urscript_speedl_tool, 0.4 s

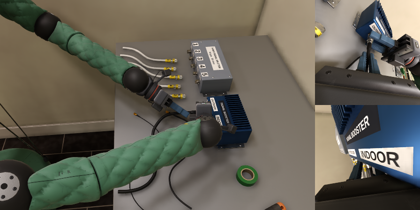R 159 742 632, 10 55 83, 6 83 -55, 31. L 99 746 627, 83 45 -34, 6 -67 -74, 9. Camera 1637, 0 75 67, 100 0 0

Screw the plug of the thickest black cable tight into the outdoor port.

speedl(in_tool([-0.001, 0.000, 0.006, -0.56, -0.02, -0.08]), a=5) # right
rq_move(183) # right
speedl(in_tool([0.001, -0.001, 0.001, 0.00, 0.00, 0.00]), a=5) # left
rq_move(239) # left
